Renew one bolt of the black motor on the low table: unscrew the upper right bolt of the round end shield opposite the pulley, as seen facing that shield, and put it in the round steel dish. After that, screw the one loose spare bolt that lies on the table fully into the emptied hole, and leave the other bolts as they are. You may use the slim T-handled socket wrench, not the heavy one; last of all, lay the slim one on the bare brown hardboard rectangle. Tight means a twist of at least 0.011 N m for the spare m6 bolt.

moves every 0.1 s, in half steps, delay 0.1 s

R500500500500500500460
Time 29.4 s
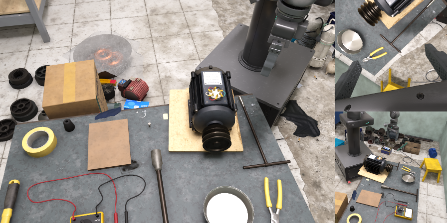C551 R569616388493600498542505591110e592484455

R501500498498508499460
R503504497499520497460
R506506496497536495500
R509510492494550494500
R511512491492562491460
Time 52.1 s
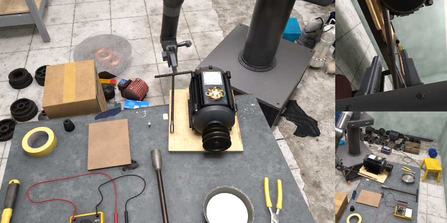C551 R510708478514499401493400500034e519613508

R499500491501500492494
R497500478501500485500e496496507
R497500463501500484500e494492511
R497500453501500485500e492490510
R498500441e493488508
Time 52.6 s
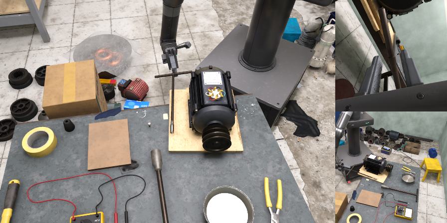C551 R509708472514497401483401500031e518612509

R498500434e492488506
R498500441e495490496
R499498458
R501498477
hold
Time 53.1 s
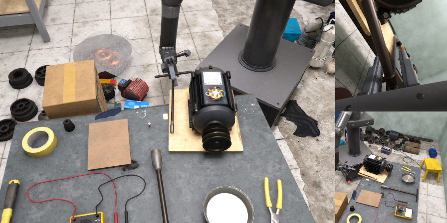C551 R509708458514497401481402500028e517610508

R500500500
R499500502500500500472
R500500500
hold
hold
hold
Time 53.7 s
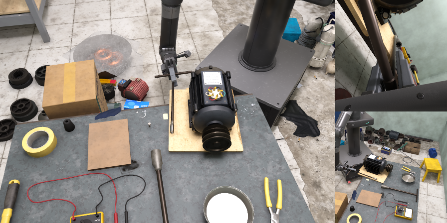C551 R509708457514497401481402500011e517610508

hold
hold
hold
R499484510503500499500
R497466522503500497500
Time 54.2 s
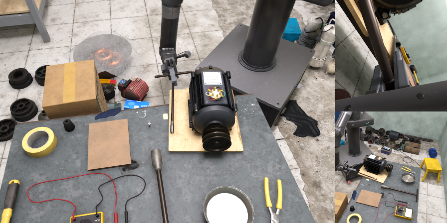C551 R509707458513497401480402501010e517609509

R491452539503498490500e471446531
R490444556502496482500e474450548
R488444574500494473500e478456562
R490448583499492464500e484464575
R489452587500492460500e490470587
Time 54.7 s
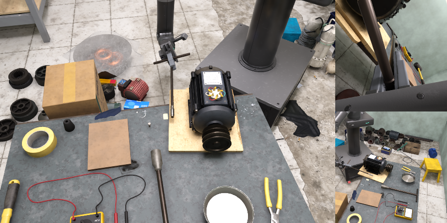C551 R507693474517497402461408496010e510596522

R489452587500492462500e494470590
R489450587500492462500e499472586
R489450587502492461500e504472585
R489452585502492461500e508474585
R491452579502492463500e514476587
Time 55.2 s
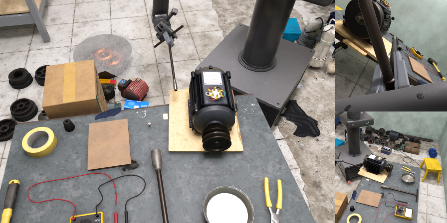C551 R504681497523493403431428489010e511587544

R499454561502492463500e513478569
R504458539502490467500e508478547
R510468516502490473500e505484525
R509478505502492482500e502490513
R506488500499496491500e502498507
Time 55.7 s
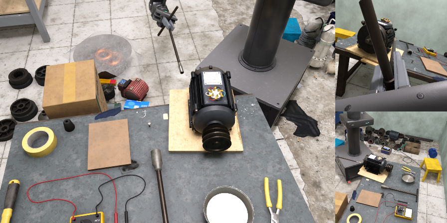C551 R505672507529489405416450480010e512581555

hold
hold
hold
R503500499496498499500
R505502497492498498500
R507504498492498499500e508522509
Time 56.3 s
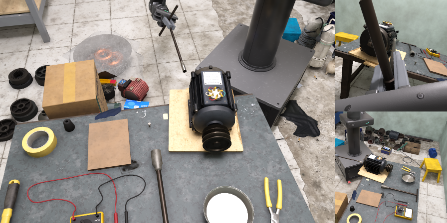C551 R506672506530486406415451480010e513582556

R508504501492498499500e509522511
R508504501492498499500e508522509
R509500497492498499500e508514509
R511496497e505502512
R511494499e504494514
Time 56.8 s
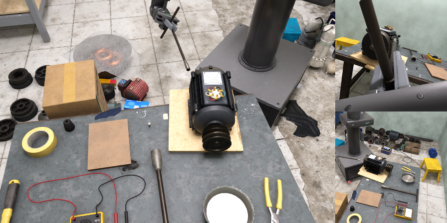C551 R509673506532481407416450481010e515586558

R509492499e503492511
R509492497
R509492497
R505494497
R501496496
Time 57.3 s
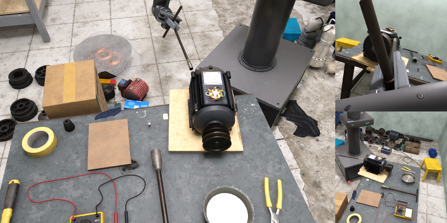C551 R511671505532481407416450481010e515584560

R501498496
R501498496
R499498496
R499498496
R499498496
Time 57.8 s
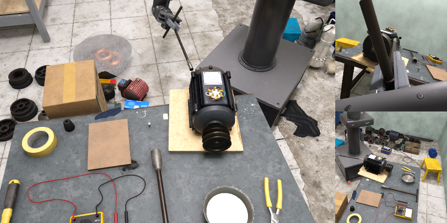C551 R511671504532481407416450481010e514584559

R501498496
R501498496
R499498496
R500498494
hold
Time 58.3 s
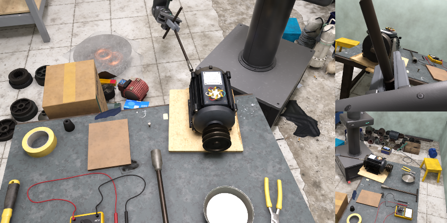C551 R511671503532481407416450481010e514584559

R501496496
R499496496
R499498496
R500498500
hold
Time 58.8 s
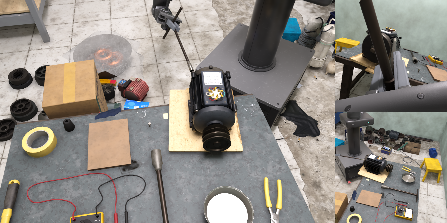C551 R511671503532481407416450481010e514584558

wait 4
R501496498
R501494498501500498500
R501498498
R501502498
R501504498
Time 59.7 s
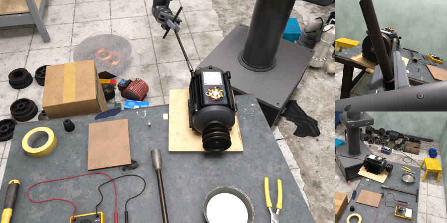C551 R511671503532482407415450481010e514583558

R501502498
R501502498
R503504499
R503504499
R503504499
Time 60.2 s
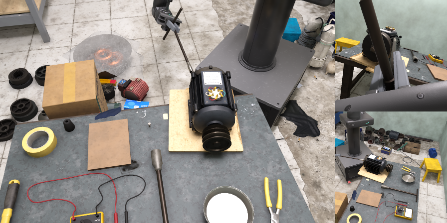C551 R511672502532481407415450481010e514585558

R503502499
R504500499
R507500498
R507498498
R509498499
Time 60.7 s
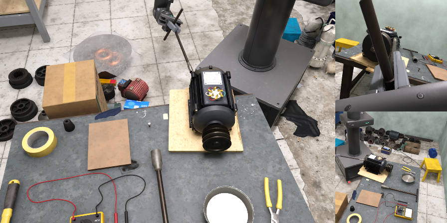C551 R512673503531481407415450482010e515585559

R507500498
R504500499
hold
hold
hold
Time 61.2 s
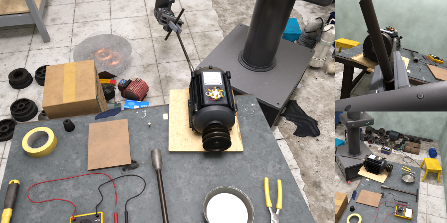C551 R513673502531481407415450482010e515585559

R516496501500504500500
R530492506500512500500
R536494505500514500500
R534496505500514500500
R535498503500514500500
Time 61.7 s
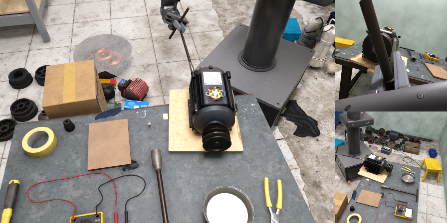C551 R519672503522481404414450490010e517583565

R534498500500514500500
R534498499500516500500
R532498498500514500500
R520500498500508500500
hold
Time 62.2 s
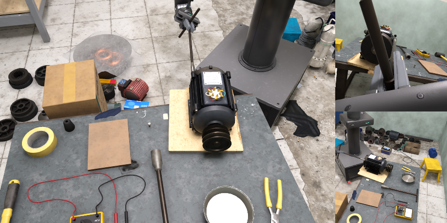C551 R527672503509482402413451501010e520582571

hold
hold
R501498498501500515500
R501500498501500528500
R501500498501500534500
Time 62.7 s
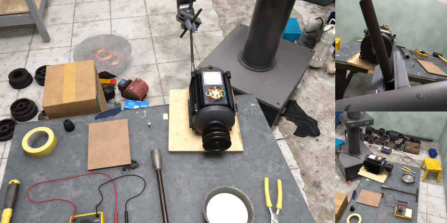C551 R528672503510483402417444502010e520582572

R503502499501500536500
R503502497500500540500
R503502499499500542500
R503500499501500542500
R503500499502500540500
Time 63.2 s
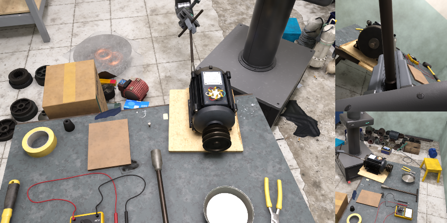C551 R528673503514487402438421502016e521580574

R501500498500500527500
hold
hold
hold
R501500498501500523500
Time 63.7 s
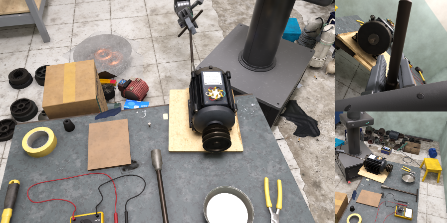C551 R528673503516489402449414501019e521579575

R503502499500500544500
R503502499500500552500
R503502499500500552500
R500502500500500557500
R500504500500498565500
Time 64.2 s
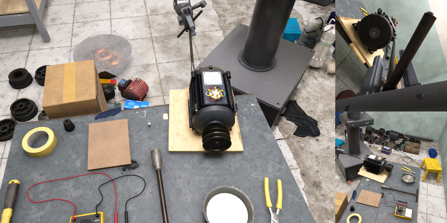C551 R529674503518497402485401500034e524576579

R500506500499498573500e513484523
R498504499497498581500
R497506501498498590500
R497506501497498598500
R496506501499498605500
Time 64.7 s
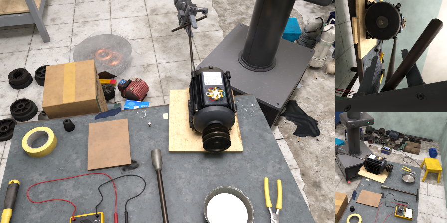C551 R528675503516510402549413499026e529573588

R496504501499498592500
R497500501500498552500
hold
hold
R498502499500500532500
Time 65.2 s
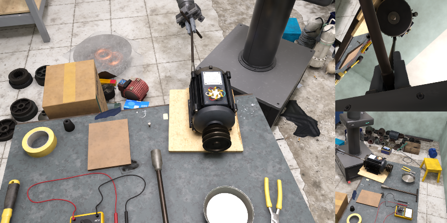C551 R528676502511516402580440499010e536573595

R496502501500500559500
R498500499500500544500
R500498500
R500498500499500502500
hold
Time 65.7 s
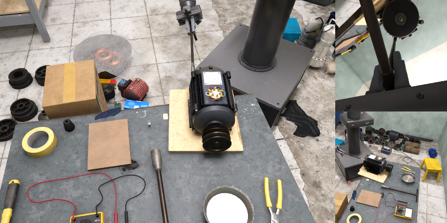C551 R527676502506520402594466499010e542574601

R501498503
R499500515
R498500527499500496500
R495498522499500485500
R491498510499500477500
R484500503499500466500
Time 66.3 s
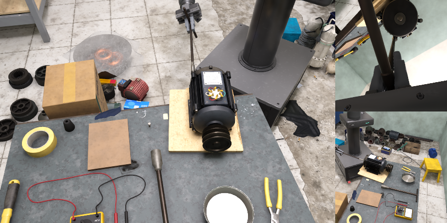C551 R526677507507519402590457498010e541573600

R480498502499500458500
R480498504498498453500
R478498503499498451500
R478500503499500451500
R478498503499500451500
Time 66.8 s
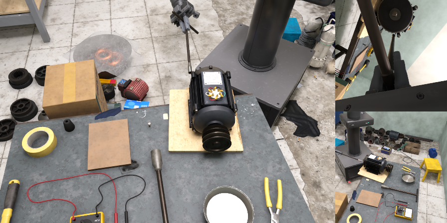C551 R520677508515514402564423499010e530572589

R478498503499500451500
R476498503499500451500
R477500499499500451500
R478506489498500453500
R480520460498500460500
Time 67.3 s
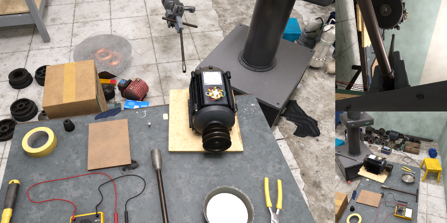C551 R514677508520506402523403499010e524577580

R481534429498500468500
R486542409497500478500
R489544406499500485500
R489544406498500487500
R489544406498500487500
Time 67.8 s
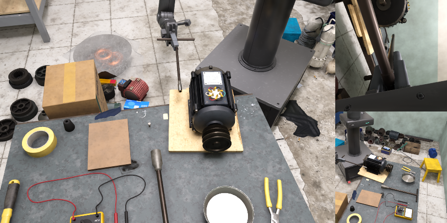C551 R510689485521500402502400500010e519592564

R489546404498500487500
R489544406498500487500
R491540417499502489500
R495538433499502491500
R499536451
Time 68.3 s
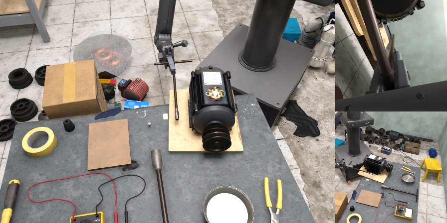C551 R507701463521498402490400500010e519608547

R502534467
R502526482
R501518492
R500508500
hold
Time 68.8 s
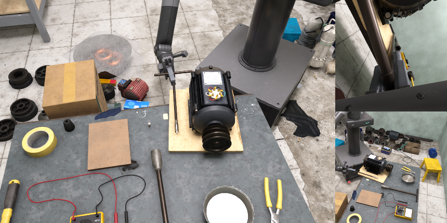C551 R507707458521497402490401501010e521615542

hold
R500498500
hold
hold
R500498500
hold
hold
R500498500500500500518
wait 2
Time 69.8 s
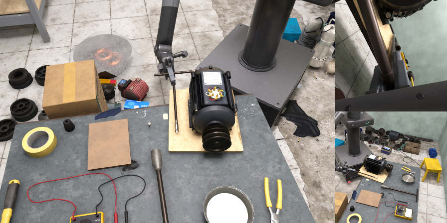C551 R507707458521497402490401501010e521615542

hold
hold
hold
hold
hold
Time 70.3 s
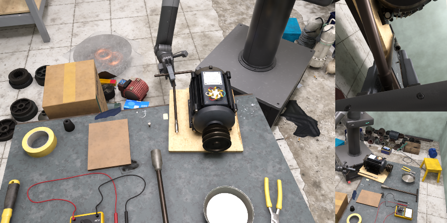C551 R507707458521497402490401501028e521615542

hold
hold
hold
hold
hold
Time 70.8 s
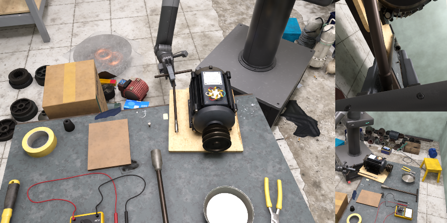C551 R507707458521497402490401501028e521615542

R499500521
R500500546
R500498571
R501498582e503490535
R499498580
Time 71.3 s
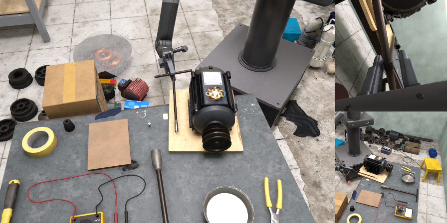C551 R508707471521497402490401501028e522613549

R502494566
R509480545
R513464523
R520442511
R527424502499502504486
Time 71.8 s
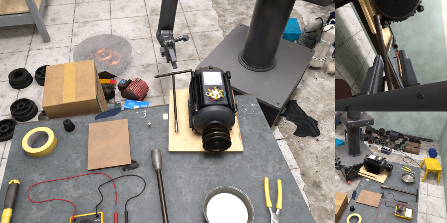C551 R510699482521497402490401501028e521604558

R535416484498510520500
R537418464498518537500
R538428443498524552500
R536438430497526562500
R532452416496520564500
